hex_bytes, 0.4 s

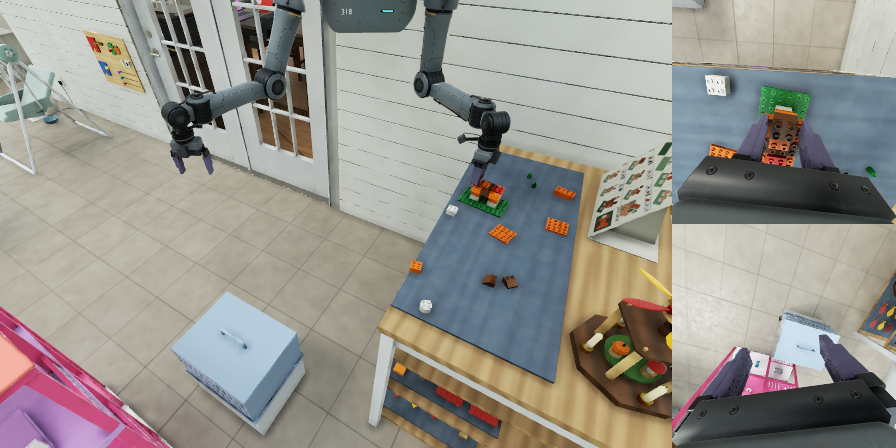R -520 691 1004, 0 100 0, 100 0 -6, 94. L 492 733 985, 0 100 0, 63 0 78, 44. Base. Camera 1698, -2 70 72, 100 2 0

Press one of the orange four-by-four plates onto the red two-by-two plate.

8008008008008008000008048037808037F6800896800800800
